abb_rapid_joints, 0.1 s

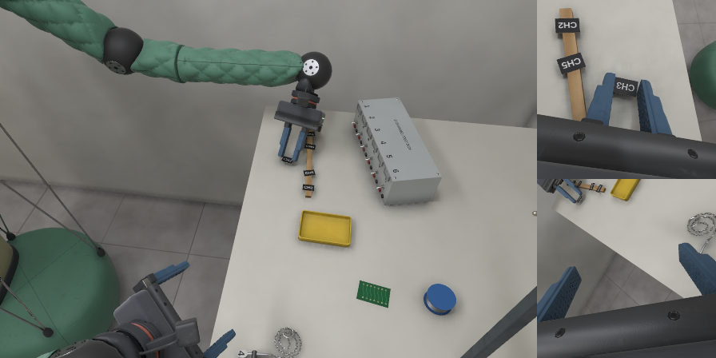R joints 6 45 5 104 -93 71 -19, 734 -461 165, 47 67 -58, 55 -73 -40, 110. L joints 45 2 -23 54 60 -101 85, 904 -21 26, -31 -60 -74, -88 47 -2, 26. Torso joints 773. Camera 818 -723 726, 3 66 -75, 100 -5 0
T_ROB_R: MoveAbsJ [6.3,45.3,4.7,104.1,-92.9,70.9,-18.6], vmax, fine, tool0;
T_ROB_R: g_MoveTo 110.0;
T_ROB_L: MoveAbsJ [45.4,2.0,-23.2,54.2,60.5,-101.0,85.4], vmax, fine, tool0;
T_ROB_L: g_MoveTo 26.1;
Set_torso [773.4];

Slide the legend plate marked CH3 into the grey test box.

T_ROB_R: MoveAbsJ [6.3,45.3,4.7,104.1,-92.9,70.8,-18.6], vmax, fine, tool0;
T_ROB_L: MoveAbsJ [45.1,3.3,-24.1,60.1,58.4,-98.7,83.2], vmax, fine, tool0;
T_ROB_L: g_MoveTo 20.6;
